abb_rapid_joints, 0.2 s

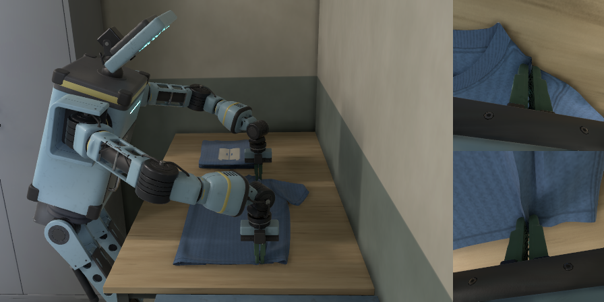R joints 95 44 -96 73 85 -71 -59, 561 -345 15, 0 1 -100, 100 -2 0, 4. L joints 97 37 -98 72 85 -70 -54, 574 277 15, 1 -1 -100, 100 -2 1, 4. Torso joints 457. Base. Camera 529 -1630 831, -4 94 -34, 100 3 -3
T_ROB_R: MoveAbsJ [95.2,44.5,-95.7,72.6,84.5,-71.1,-59.2], vmax, fine, tool0;
T_ROB_R: g_MoveTo 3.8;
T_ROB_L: MoveAbsJ [96.9,36.8,-98.3,71.6,84.8,-70.3,-54.4], vmax, fine, tool0;
T_ROB_L: g_MoveTo 3.6;
Set_torso [456.6];
Set_base [0.0,0.0,0.0];

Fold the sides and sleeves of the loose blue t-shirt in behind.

T_ROB_R: MoveAbsJ [95.0,44.6,-95.8,72.8,84.4,-70.8,-59.1], vmax, fine, tool0;
T_ROB_R: g_MoveTo 0.8;
T_ROB_L: MoveAbsJ [96.7,36.6,-98.4,71.2,84.8,-70.1,-54.6], vmax, fine, tool0;
T_ROB_L: g_MoveTo 2.6;
Set_base [0.2,0.0,0.0];
